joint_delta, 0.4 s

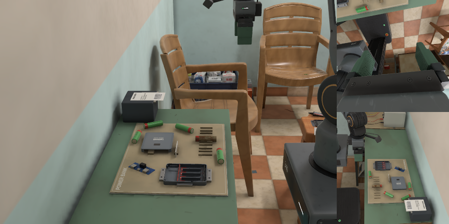R joints 58 5 102 0 74 -58, 271 -334 325, 0 0 -100, 0 -100 0, 94. Torso joints 521. Base. Camera 390 897 620, 8 -92 -40, -100 -7 -4

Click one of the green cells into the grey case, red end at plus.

R499499502500499501500 B534499484
